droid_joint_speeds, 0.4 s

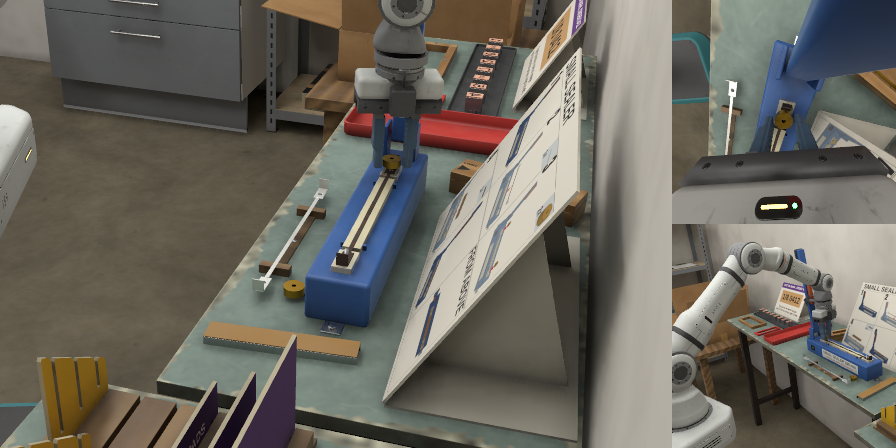R joints 7 46 75 1 60 -98, 704 -78 88, -1 1 -100, 100 1 -1, 30. Torso joints 443. Base. Camera 506 -1198 592, 10 88 -47, 100 -9 4

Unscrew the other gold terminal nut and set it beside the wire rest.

[0.00, -0.03, 0.05, 0.00, -0.03, 2.24, 0.73, 0.000, 0.000, 0.000, 0.000]
